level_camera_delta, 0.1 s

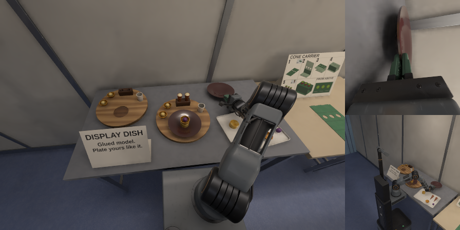R 366 608 629, -23 31 92, -7 -95 30, 5. Base. Head -4 52. Camera 650, 0 79 62, 100 0 0

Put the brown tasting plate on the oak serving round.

R497476498511499503495 B500500500
